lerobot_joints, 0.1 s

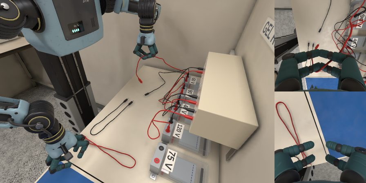R joints 27 93 -77 131 45 -48 165, 280 -342 88, 15 0 -99, -31 -95 -5, 23, tips 19 -20 109, 19 20 109, -19 20 109, -19 -20 109. L joints 65 53 -69 134 80 -101 -102, 337 150 274, 0 0 -100, 100 1 0, 0, tips 19 2 109, 19 -6 111, -19 -4 110, -19 4 110. Torso joints 884. Base. Camera 591 -441 580, -36 69 -63, 89 45 -2
{"right_j1.pos": 27.5, "right_j2.pos": 92.7, "right_j3.pos": -77.3, "right_j4.pos": 131.4, "right_j5.pos": 44.9, "right_j6.pos": -48.0, "right_j7.pos": 165.2, "right_grip.pos": 21, "right_thumb_x.pos": 18.6, "right_thumb_y.pos": -20.1, "right_thumb_z.pos": 109.1, "right_index_x.pos": 18.6, "right_index_y.pos": 19.5, "right_index_z.pos": 108.7, "right_middle_x.pos": -18.6, "right_middle_y.pos": 19.7, "right_middle_z.pos": 108.8, "right_ring_x.pos": -18.6, "right_ring_y.pos": -20.0, "right_ring_z.pos": 108.8, "left_j1.pos": 65.4, "left_j2.pos": 52.8, "left_j3.pos": -69.2, "left_j4.pos": 134.1, "left_j5.pos": 80.0, "left_j6.pos": -100.5, "left_j7.pos": -101.7, "left_grip.pos": 0, "left_thumb_x.pos": 18.6, "left_thumb_y.pos": 2.4, "left_thumb_z.pos": 109.4, "left_index_x.pos": 18.6, "left_index_y.pos": -6.1, "left_index_z.pos": 110.7, "left_middle_x.pos": -18.6, "left_middle_y.pos": -4.4, "left_middle_z.pos": 110.3, "left_ring_x.pos": -18.6, "left_ring_y.pos": 4.2, "left_ring_z.pos": 109.6, "t1.pos": 883.9, "forward.pos": 0.0, "left.pos": 0.0, "turn_left.pos": 0.0}

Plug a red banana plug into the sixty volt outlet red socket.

{"right_j1.pos": 27.5, "right_j2.pos": 92.7, "right_j3.pos": -77.3, "right_j4.pos": 131.4, "right_j5.pos": 44.8, "right_j6.pos": -48.0, "right_j7.pos": 165.2, "right_grip.pos": 21, "right_thumb_x.pos": 18.6, "right_thumb_y.pos": -20.5, "right_thumb_z.pos": 109.2, "right_index_x.pos": 18.6, "right_index_y.pos": 20.0, "right_index_z.pos": 108.6, "right_middle_x.pos": -18.6, "right_middle_y.pos": 20.0, "right_middle_z.pos": 109.0, "right_ring_x.pos": -18.6, "right_ring_y.pos": -20.3, "right_ring_z.pos": 109.0, "left_j1.pos": 65.4, "left_j2.pos": 52.8, "left_j3.pos": -69.1, "left_j4.pos": 134.1, "left_j5.pos": 80.0, "left_j6.pos": -100.5, "left_j7.pos": -101.7, "left_grip.pos": 0, "left_thumb_x.pos": 18.6, "left_thumb_y.pos": -15.4, "left_thumb_z.pos": 90.3, "left_index_x.pos": 18.6, "left_index_y.pos": 19.1, "left_index_z.pos": 79.5, "left_middle_x.pos": -18.6, "left_middle_y.pos": 19.6, "left_middle_z.pos": 79.4, "left_ring_x.pos": -18.6, "left_ring_y.pos": -19.6, "left_ring_z.pos": 80.0, "t1.pos": 883.9, "forward.pos": 0.0, "left.pos": 0.0, "turn_left.pos": 0.0}
